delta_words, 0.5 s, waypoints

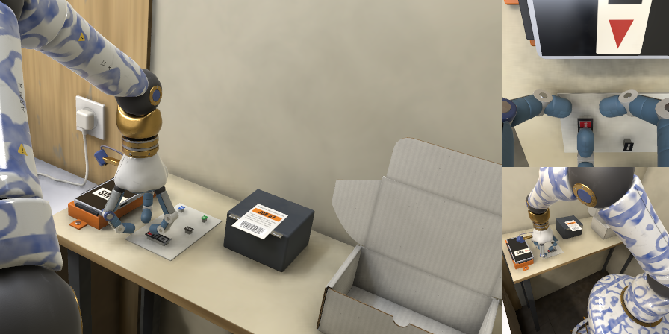R -125 544 807, 7 100 -4, 86 -4 50, 31, tips 0 -23 133, 21 12 133, -20 12 132. Base. Camera 558, 5 44 89, 99 -12 0

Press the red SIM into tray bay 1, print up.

R down 5 tipaway 0 open 1t500499500i500500500m500500500 B500500500
